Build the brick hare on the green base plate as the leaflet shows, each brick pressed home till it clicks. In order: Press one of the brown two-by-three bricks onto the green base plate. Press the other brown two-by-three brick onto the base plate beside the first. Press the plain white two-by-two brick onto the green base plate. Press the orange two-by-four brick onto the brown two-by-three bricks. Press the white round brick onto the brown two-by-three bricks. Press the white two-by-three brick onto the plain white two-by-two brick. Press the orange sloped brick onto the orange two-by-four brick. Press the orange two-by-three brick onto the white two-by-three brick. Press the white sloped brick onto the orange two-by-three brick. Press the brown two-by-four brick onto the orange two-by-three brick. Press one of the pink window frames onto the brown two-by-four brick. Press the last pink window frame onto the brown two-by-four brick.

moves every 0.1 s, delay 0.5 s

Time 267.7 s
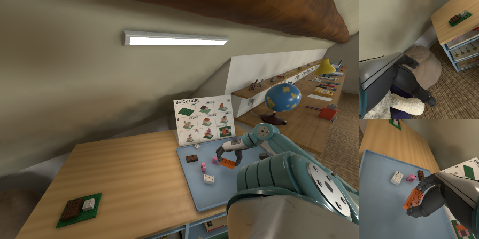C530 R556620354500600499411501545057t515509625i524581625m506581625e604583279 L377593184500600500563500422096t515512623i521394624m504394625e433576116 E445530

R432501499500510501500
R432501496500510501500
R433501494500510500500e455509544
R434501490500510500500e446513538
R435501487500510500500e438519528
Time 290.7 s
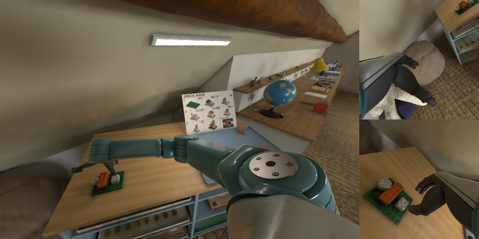C530 R430621346500600501465500594046t515516624i524577625m507577625e508580333 L377593184500600500562500422096t515512623i521394624m504394625e433576116 E445530

R565500517500508500500
R565500515500509500500e558467502
R565500514499509499500
R566500512499509499500
R566500510500509500500
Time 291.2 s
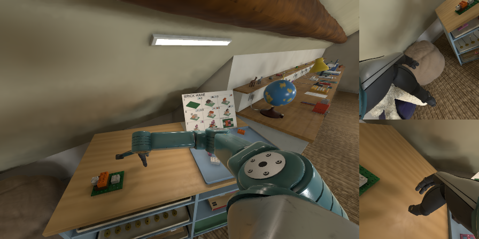C530 R463621358500600500481500598046t515516624i524577625m507577625e538578342 L377593184500600500562500422096t515512623i521394624m504394625e433576116 E445530

R566500509500509500500
R567500507500508499500
R568499505500508499500
R567499504500509500500e519445476
R566500503500509500500
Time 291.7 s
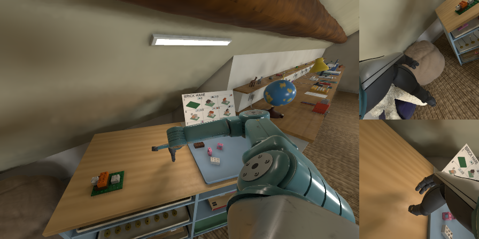C530 R500621365500600500498500600046t515516624i524577625m507577625e572554341 L377593184500600500562500422096t515512623i521394624m504394625e433576116 E445530

R564501503500508500500
R554505502500507499500
R539509501500505499500
R521512501499503500500
R509510501
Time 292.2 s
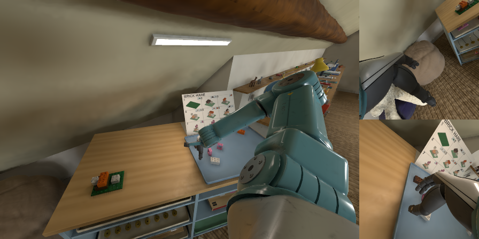C530 R532621368500600500511500599046t515516624i524577625m507577625e583528332 L377593184500600500563500422096t515512623i521394624m504394625e433576116 E445530

R502506500
hold
hold
hold
hold
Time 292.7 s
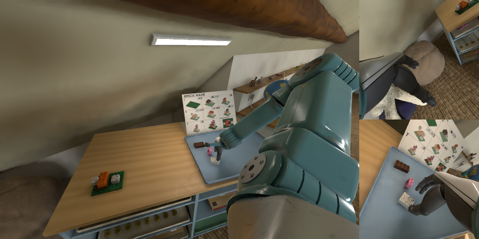C530 R553625369500600500520500598046t515516624i524577625m507577625e587518325 L377593184500600500562500422096t515512623i521394624m504394625e433576116 E445530

R500507500t500502500i500499500
R499514500t500507499i499497499m500497499
R499518501t500503500i500498500m500498500
R500517501t500505500i500498500m500498500
R500513500t501510499i500495500m500496500
R501510500t500501500i500499500m500499500
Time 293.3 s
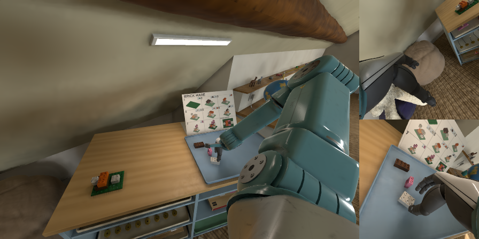C530 R553626369500600500520500598046t515516624i524577625m507577625e587519326 L377593184500600500562500422096t515512623i521394624m504394625e433576116 E445530

R500505500t500496500
Ri500502500
R500500500
hold
hold
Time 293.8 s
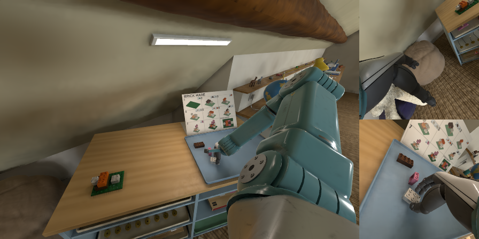C530 R553634369500600500520500598033t516525624i524572625m507573625e586525329 L377593184500600500562500422096t515512623i521394624m504394625e433576116 E445530

hold
Rt500503500i500498500m500498500
Rt500505500i500496500m500496500
Ri500496500
Rt500504500i500496500m500496500
Rt500503500i500496500m500496500
Rt500503500i500496500m500496500
Rt500504500i500498500m500499500
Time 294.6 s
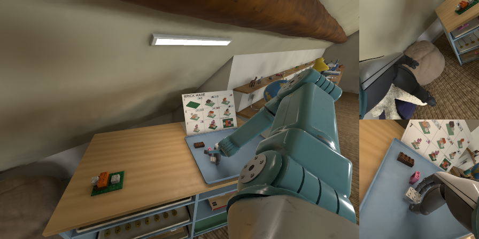C530 R553635369500600500521500598037t515521624i524573625m507573625e586527330 L377593184500600500563500422096t515512623i521394624m504394625e433576116 E445530

Rt501517496i499493498m499494498
Rt503529490i498487496m499488495
Rt503532488i498485495m499486494
Rt503532488i498483495m500484494
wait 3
R500493500
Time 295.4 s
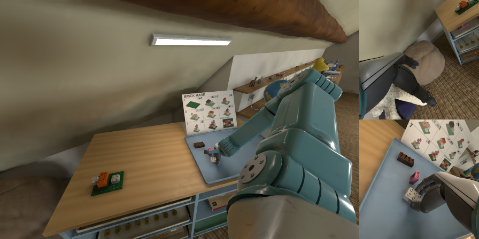C530 R553635369500600500521500598026t515527624i524568625m506568625e586527330 L377593184500600500562500422096t515512623i521394624m504394625e433576116 E445530

R499484500
R497473500
R493467500500499500500
R478470500500498500500
R462479501500496500500
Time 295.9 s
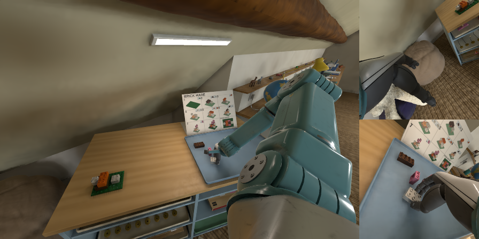C530 R553635369500600500521500598026t515527624i524567625m507568625e586527330 L377593184500600500563500422096t515512623i521394624m504394625e433576116 E445530

R447489501500494500500
R437496500500493500500
R432499499500493500500
R432499498500493500500
R432498496500493500500
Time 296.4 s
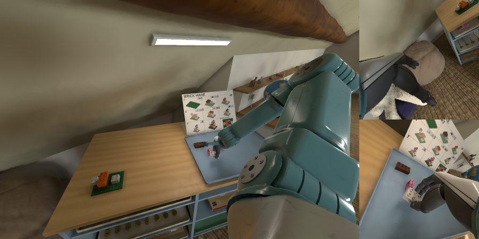C530 R549622369500600500519500598026t515527624i524567625m507568625e586518325 L377593184500600500563500422096t515512623i521394624m504394625e433576116 E445530

R432498494501493501500t504532487
R432499491501492501500
R433499488500492500500e449559509
R433499485500493500500e443547506
R433499482500493501500
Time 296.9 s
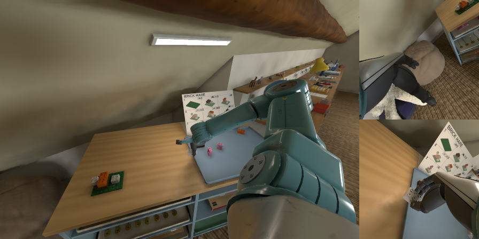C530 R517619368500600500508500600025t515527624i524567625m507568625e580537336 L377593184500600500563500422096t515512623i521394624m504394625e433576116 E445530

R434499480500492501500
R435499478501492501500
R437499475501493500500
R437499473500493500500
R438500473500493501500e443504485
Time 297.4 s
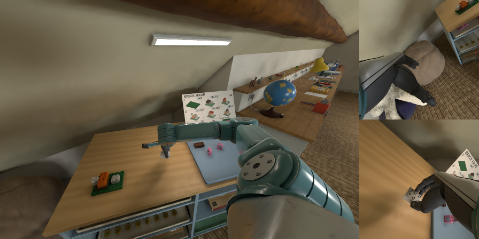C530 R482618363500600500495500600025t515527624i524568625m507568625e557569343 L377593184500600500563500422096t515512623i521394624m504394625e433576116 E445530

R441502473500493501500
R452505478500494501500
R465510483500495501500
R481512491
R492510496
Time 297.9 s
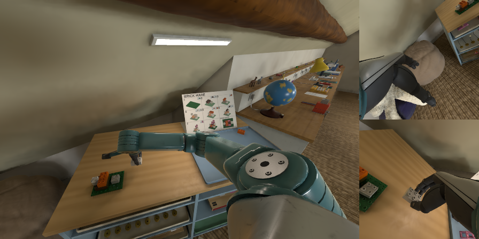C530 R448617352500600500482500598025t515527624i524568625m507568625e524581339 L377593184500600500563500422096t515512623i521394624m504394625e433576116 E445530

R499506499
hold
hold
R500500500
hold
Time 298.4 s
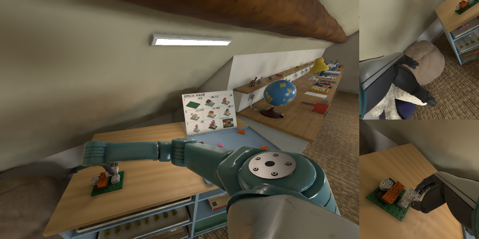C530 R426621341500600500473500596025t515527624i524568625m507568625e505582331 L377593184500600500563500422096t515512623i521394624m504394625e433576116 E445530

hold
R499507500t505531487m498483493
R499513500500501499500
R499514500
R499511500
R499508500
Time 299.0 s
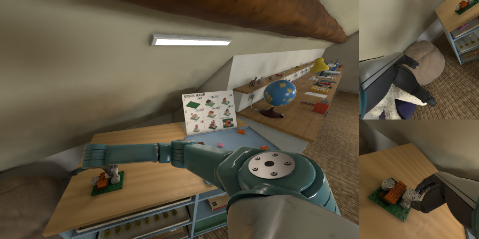C530 R426622341499600500473500596025t515527624i524568625m507568625e505583330 L377593184500600500563500422096t515512623i521394624m504394625e433576116 E445530

R499505499
R499503499
R499503500
hold
R500502500t502532488m500485494
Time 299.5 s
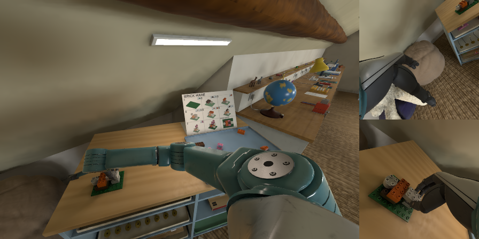C530 R426628341500600500474500596025t517527624i524568625m506567625e505584329 L377593184500600500563500422096t515512623i521394624m504394625e433576116 E445530

hold
hold
hold
R501500500500498499500
R500499499500495499500
